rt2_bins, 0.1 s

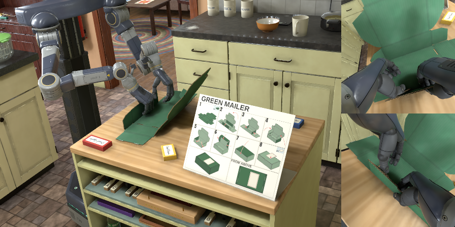R 489 -30 21, -28 8 -96, 84 49 -21, 0, tips 16 41 123, 21 55 125, 3 52 124, -12 47 120, -27 53 109. L 508 52 51, -10 -37 -92, -91 -35 24, 34, tips 16 -25 124, 21 -72 125, 4 -74 126, -13 -73 121, -27 -75 109. Base. Camera 1815 -1149 885, -64 62 -46, 73 68 -9

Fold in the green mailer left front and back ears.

0 128 128 128 128 128 128 255 128 128 128 128 128 128 128 128 128 128 128 128 128 128 128 130 131 138 128 124 127 152 128 128 128 128 128 128 128 128 128 128 128 128 128 128 128 128 128 128
